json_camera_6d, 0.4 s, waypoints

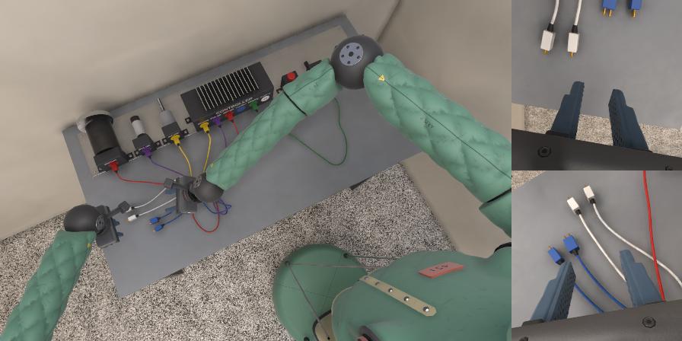R -281 99 1055, -71 25 66, -8 -96 27, 48. L -437 186 1017, -1 27 96, 40 88 -24, 28. Base. Camera 1141, 1 -27 -96
{"right": {"position": [-0.281, 0.099, 1.055], "rotation": [-0.701, -0.137, -0.700, -0.081, -0.960, 0.270], "gripper": 0.048}, "left": {"position": [-0.437, 0.186, 1.017], "rotation": [0.917, -0.382, 0.117, 0.399, 0.884, -0.243], "gripper": 0.028}, "base": [0.000, 0.000, 0.000]}

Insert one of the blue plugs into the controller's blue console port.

{"right": {"position": [-0.322, 0.153, 1.072], "rotation": [-0.681, -0.023, -0.732, -0.249, -0.933, 0.262], "gripper": 0.048}, "left": {"position": [-0.437, 0.186, 1.017], "rotation": [0.917, -0.382, 0.118, 0.399, 0.884, -0.243], "gripper": 0.028}, "base": [0.000, 0.000, 0.000]}
